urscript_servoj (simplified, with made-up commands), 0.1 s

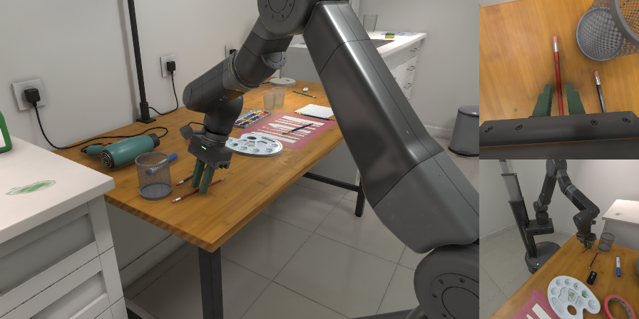R joints 62 53 64 21 59 71, 362 -545 17, 32 6 -95, 57 -81 14, 22. Torso joints 326. Camera 391 257 457, -15 -90 -42, -99 17 -1
servoj([1.0774, 0.9191, 1.1202, 0.3717, 1.0299, 1.2473])
rq_move(205)
set_torso([0.326])

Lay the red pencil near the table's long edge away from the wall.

servoj([1.0769, 0.9224, 1.1217, 0.3727, 1.0255, 1.2458])
rq_move(239)
